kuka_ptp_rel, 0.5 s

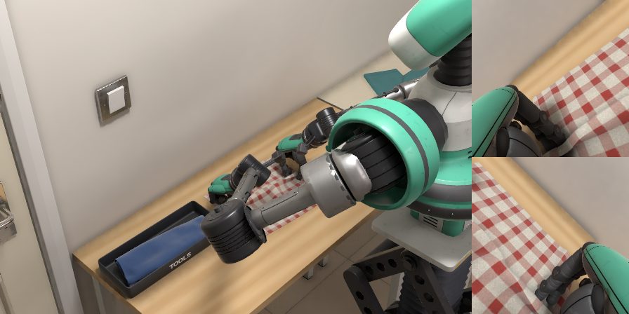R joints 52 36 -84 98 20 -57 68, 470 -59 15, -1 1 -100, 98 19 0, 18, tips 14 16 124, 24 48 125, 6 51 125, -10 40 66, -22 39 59. L joints 49 47 -81 101 19 -56 71, 481 149 14, 0 -1 -100, -100 3 0, 11, tips 15 -21 124, 24 -47 125, 6 -47 124, -10 -40 66, -22 -39 59. Torso joints 325. Base. Camera -503 1033 1227, 58 -53 -62, -69 -72 -3

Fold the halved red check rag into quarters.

R: PTP_REL {A1 0.00, A2 -0.04, A3 0.01, A4 -0.12, A5 0.07, A6 0.06, A7 -0.07}
R: GRIP(0.0)
R: SET_thumb({thumb_x 0.8, thumb_y 23.2, thumb_z -4.2})
R: SET_index({index_x -3.1, index_y -8.5, index_z -3.1})
R: SET_middle({middle_x -1.2, middle_y -7.8, middle_z -3.8})
R: SET_ring({ring_x 0.0, ring_y 0.1, ring_z -2.5})
R: SET_little({little_x 0.5, little_y -0.2, little_z -1.6})
L: PTP_REL {A1 0.02, A2 -0.07, A3 -0.01, A4 -0.12, A5 0.06, A6 0.04, A7 -0.05}
L: GRIP(0.0)
L: SET_thumb({thumb_x 1.6, thumb_y -24.5, thumb_z -6.4})
L: SET_index({index_x -3.9, index_y 9.8, index_z -4.6})
L: SET_middle({middle_x -1.3, middle_y 11.0, middle_z -5.8})
L: SET_ring({ring_x 0.1, ring_y 0.5, ring_z -5.3})
L: SET_little({little_x 1.4, little_y -0.1, little_z -3.4})
